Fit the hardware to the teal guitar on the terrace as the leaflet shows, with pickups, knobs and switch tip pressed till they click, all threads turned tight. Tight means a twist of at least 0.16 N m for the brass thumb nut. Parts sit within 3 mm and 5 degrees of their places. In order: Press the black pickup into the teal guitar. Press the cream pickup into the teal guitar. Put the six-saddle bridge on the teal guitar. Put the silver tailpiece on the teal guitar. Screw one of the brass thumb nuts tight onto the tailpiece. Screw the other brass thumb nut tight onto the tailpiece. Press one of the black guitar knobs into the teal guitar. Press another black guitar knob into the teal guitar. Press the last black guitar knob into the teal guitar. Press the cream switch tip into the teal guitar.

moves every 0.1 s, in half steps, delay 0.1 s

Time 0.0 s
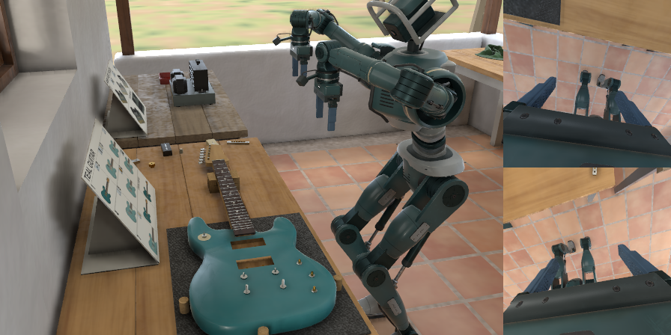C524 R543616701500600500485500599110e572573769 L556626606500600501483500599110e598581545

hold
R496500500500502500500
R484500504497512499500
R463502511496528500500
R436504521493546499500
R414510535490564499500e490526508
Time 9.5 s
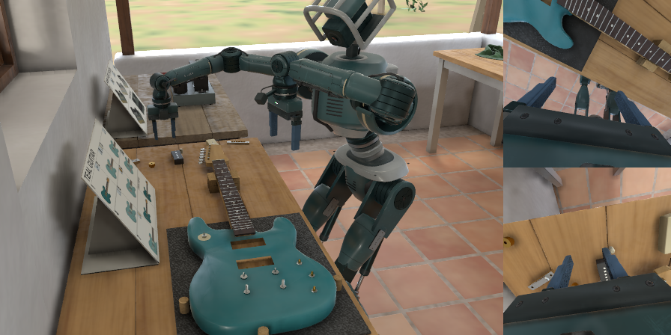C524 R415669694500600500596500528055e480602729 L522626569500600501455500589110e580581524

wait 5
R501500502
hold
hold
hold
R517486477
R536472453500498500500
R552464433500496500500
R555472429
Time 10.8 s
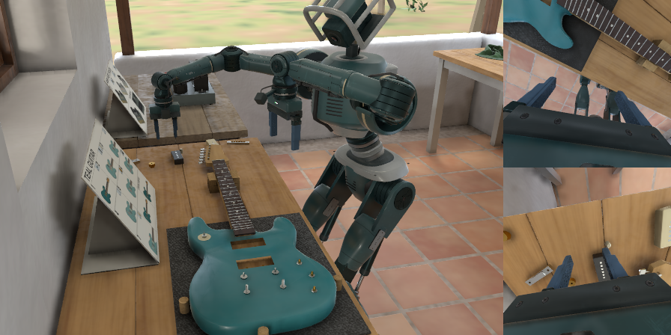C524 R419667690500600500596500528055e481601730 L522626569500600501455500589110e580581524

R542498443499498498500
R525524466499498498500
R512534484
R504528495
R500518500
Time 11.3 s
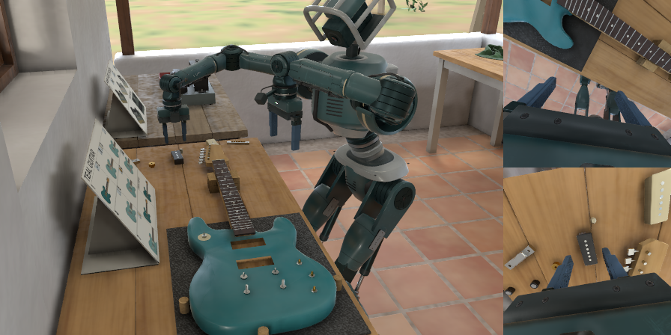C524 R427667677500600500595500530055e481600729 L522626569500600501455500589110e580581524

hold
R500502500
hold
hold
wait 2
R500518488e497498490
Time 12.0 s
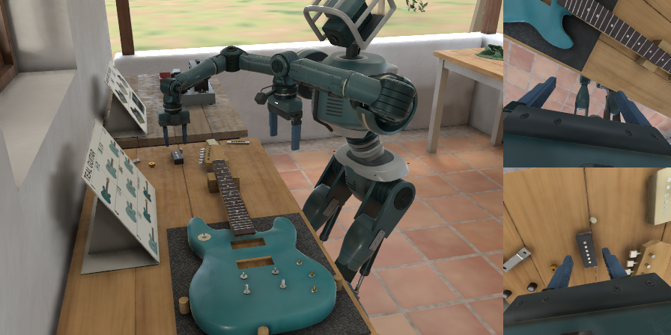C524 R428670677500600500595500530055e480601729 L522626569500600501455500589110e580581524

R504536477500502500500
R503540480
R501536493
R500530500
R500524500
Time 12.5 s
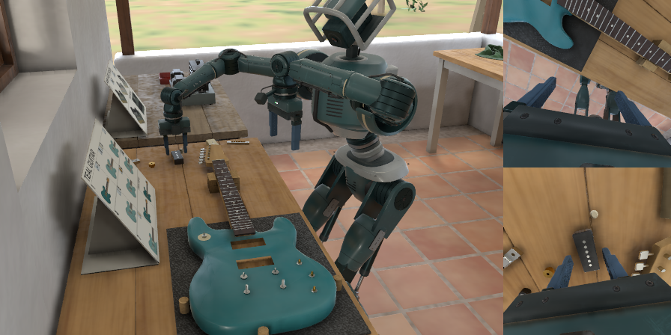C524 R428678674500600500596500529055e479603726 L522626569500600501455500589110e580581524

hold
R500504500
hold
R500500500500500500460
R500500500500500500460
R500500500500500500460
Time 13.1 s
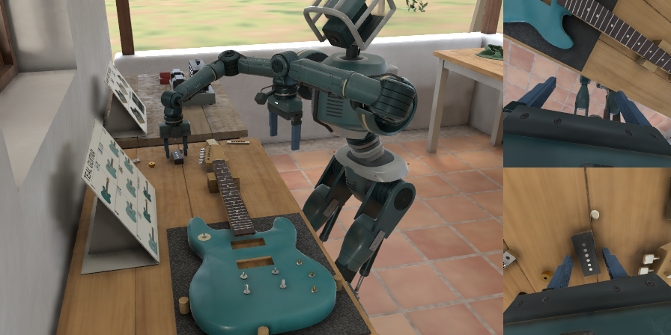C524 R428680674500600500596500529051e479604726 L522626569500600501455500589110e580581524

R500500500500500500460
R500500500500500500463
hold
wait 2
R502464499
R503428496500496500500
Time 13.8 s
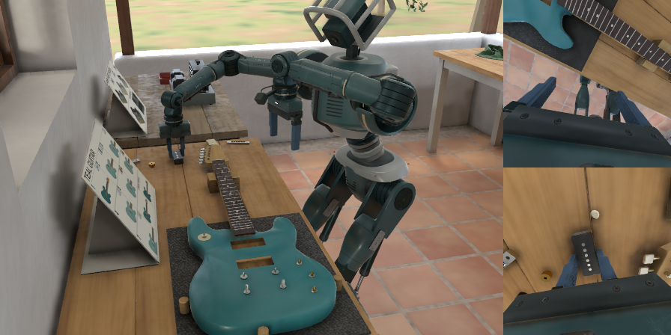C524 R428680674500600500596500529034e479604726 L522626569500600501455500589110e580581524

R509406484498482501500
R520412471500468500500
R530426451500462500500
R540442435502460499500e495468473
R548462421500460500500
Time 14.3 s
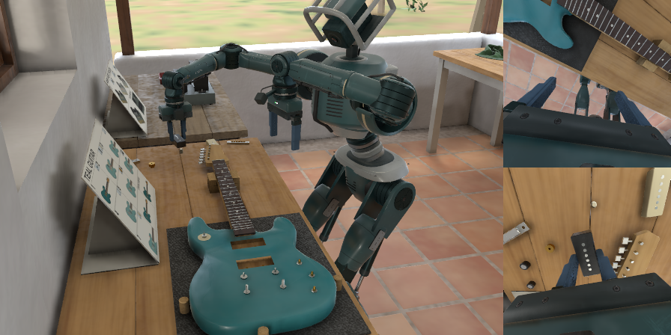C524 R432660668500600499588500547034e480597726 L522626569500600501455500589110e580581524

R552476417500460500500
R552490417500460500500
R551494415500460500500
R552498412500460500500
R553498414500460500500
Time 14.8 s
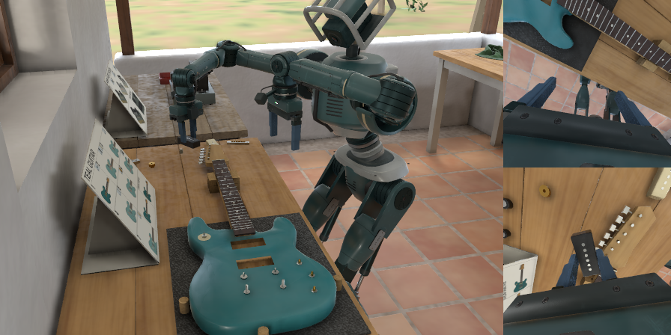C524 R446654645500600500563500578034e476593711 L522626569500600500455500589110e580581524

R553498414499460498500e492490436
R551498415499460498500
R551496415500460500500
R551498418498460501500
R547498424498464501500
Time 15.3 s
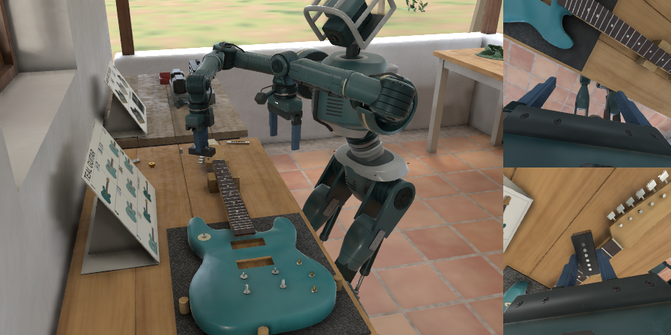C524 R460654622500600500531499595034e474592693 L522626569500600500455500589110e580581524

R538498436500472500500
R522498461500484500500
R508498486
hold
hold
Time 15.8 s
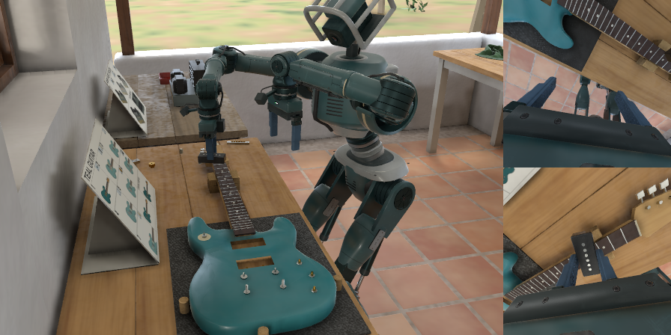C524 R466654611500600500514500599034e475592685 L522626569500600501455500589110e580581524

hold
hold
B500501500
B501504502
B503507504
R502500499500498500500 B505512506
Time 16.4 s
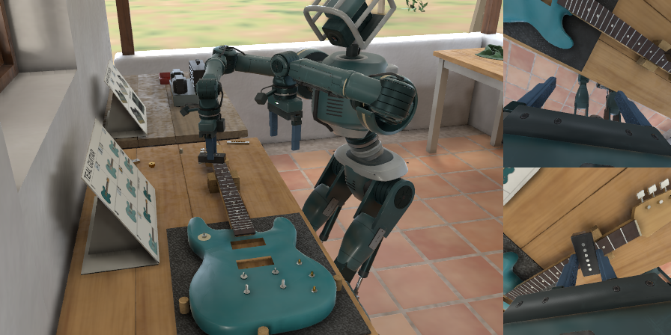C524 R466653610500600500514500599034e475592684 L522626568500600500455500589110e581581523

B506516507
B508520509
B509523511
R499500498 B511526513
B512529514
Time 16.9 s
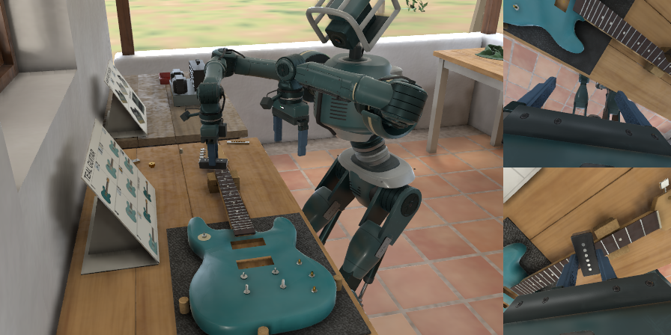C524 R468653597500600500510500599034e475592672 L526626557500600500452500588110e585581513

B513532515
B513534516
B514536517
B515538518
B516540519
